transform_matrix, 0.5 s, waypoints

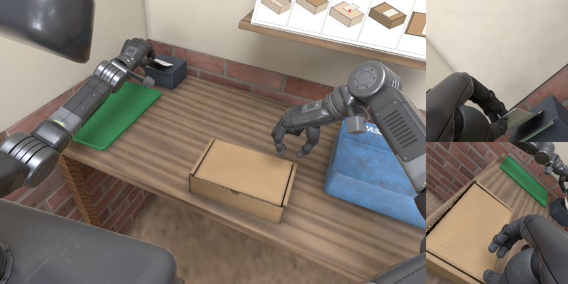R 516 -253 143, 0 0 -100, 10 100 0, 24, tips 15 27 124, 23 66 125, 6 66 125, -10 40 66, -22 39 60. L 828 243 134, 77 6 -63, -63 10 -77, 0, tips 15 -39 123, 24 -51 125, 6 -52 124, -10 -41 56, -22 -41 51. Base. Camera -12 -194 614, 72 17 -68, 27 -96 4
right matrix: -0.995 0.098 0.002 0.516 0.098 0.995 0.003 -0.253 -0.002 0.003 -1.000 0.143; gripper: 0.024; thumb: 0.015 0.027 0.124; index: 0.023 0.066 0.125; middle: 0.006 0.066 0.125; ring: -0.010 0.040 0.066; little: -0.022 0.039 0.060
left matrix: -0.018 -0.635 0.772 0.828 -0.993 0.100 0.059 0.243 -0.115 -0.766 -0.632 0.134; gripper: 0.000; thumb: 0.015 -0.039 0.123; index: 0.024 -0.051 0.125; middle: 0.006 -0.052 0.124; ring: -0.010 -0.041 0.056; little: -0.022 -0.041 0.051
base: 0.000 0.000 0.000

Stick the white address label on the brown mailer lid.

right matrix: -0.995 0.098 0.000 0.517 0.098 0.995 0.003 -0.252 0.000 0.003 -1.000 0.142; index: 0.023 0.067 0.125; middle: 0.006 0.066 0.126; little: -0.021 0.039 0.060
left matrix: -0.020 -0.635 0.772 0.785 -0.993 0.102 0.058 0.249 -0.115 -0.765 -0.633 0.194; thumb: 0.016 -0.044 0.122; index: 0.023 -0.047 0.124; middle: 0.006 -0.050 0.123; ring: -0.010 -0.043 0.056; little: -0.021 -0.041 0.051
